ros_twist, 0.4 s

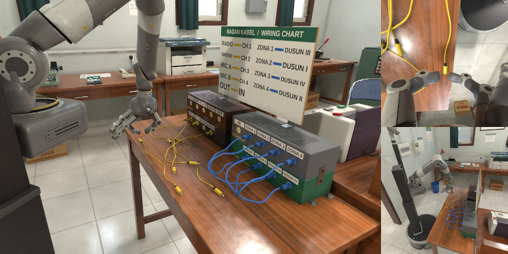R 525 -8 53, 4 15 -99, -74 67 7, 16, tips 0 -21 158, 30 124 157, 0 19 160, -30 124 157. Base. Camera -349 -600 494, 86 36 -37, 39 -92 0

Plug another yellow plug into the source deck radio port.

twist: {linear: {x: -0.008, y: 0.005, z: -0.007}, angular: {x: 0.00, y: -0.01, z: 0.08}}
gripper: {position: 0.016}
thumb: {thumb_x: 0.000, thumb_y: 0.000, thumb_z: 0.000}
index: {index_x: 0.000, index_y: 0.000, index_z: 0.000}
middle: {middle_x: 0.000, middle_y: 0.000, middle_z: 0.000}
ring: {ring_x: 0.000, ring_y: 0.000, ring_z: 0.000}
cmd_vel: {linear: {x: 0.000, y: 0.000}, angular: {z: 0.000}}
